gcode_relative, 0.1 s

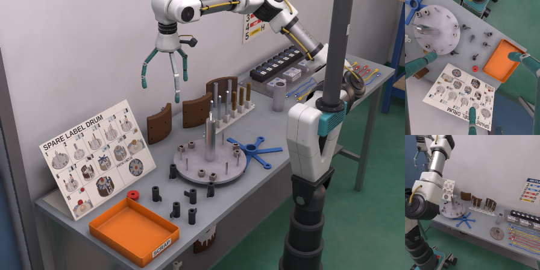R 470 191 483, 0 0 -100, 0 100 0, 151, tips 0 -82 200, 71 41 200, -71 41 200. Base. Camera -708 1463 1463, 52 -64 -56, -77 -63 1

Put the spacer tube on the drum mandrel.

G91 G1 X1.8 Y-26.2 Z-7.7 A0.0 B0.0 C0.0 S132.2
M100 (thumb) 0.0 3.7 0.0
M100 (index) -3.0 -2.1 0.0
M100 (middle) 3.1 -1.8 0.0
